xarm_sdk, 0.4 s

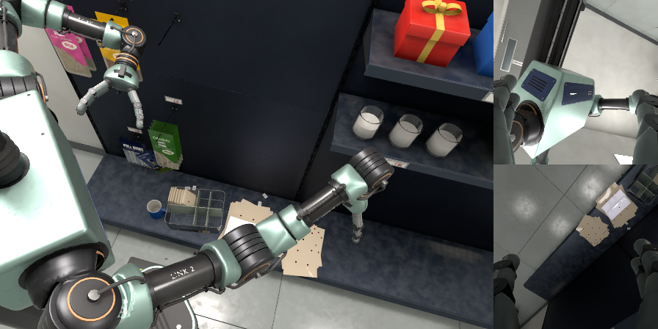R 656 -236 1163, 0 0 -100, 0 100 0, 126, tips 0 -75 146, 12 74 147, -12 74 147. L 241 260 1275, -59 -77 -25, 80 -53 -29, 126, tips 0 75 145, 12 -74 147, -12 -74 147. Camera 206 -414 1989, 32 44 -84, 86 -51 6
right.set_servo_cartesian([656.1, -236.5, 1162.6, -179.9, -0.1, -180.0])
right.set_gripper_position(850)
right.move_thumb(0.0, -74.9, 145.6)
right.move_index(11.5, 73.6, 146.7)
right.move_middle(-11.5, 73.6, 146.7)
left.set_servo_cartesian([241.4, 259.9, 1275.1, -130.4, 67.6, 104.0])
left.set_gripper_position(850)
left.move_thumb(0.0, 75.1, 145.4)
left.move_index(11.5, -74.1, 146.5)
left.move_middle(-11.5, -74.1, 146.5)

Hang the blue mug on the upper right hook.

right.set_servo_cartesian([656.4, -236.7, 1162.4, -179.9, -0.1, -180.0])
left.set_servo_cartesian([239.7, 248.0, 1271.5, -93.2, 63.6, 146.6])
